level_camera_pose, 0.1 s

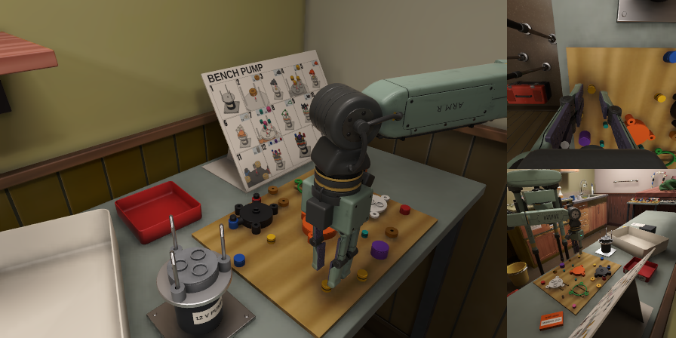R 109 395 412, 0 100 0, -68 0 73, 27. Base. Camera 1237, -1 47 88, 100 2 0
R527599353500600500432500573027 B500500500

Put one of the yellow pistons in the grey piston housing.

hold
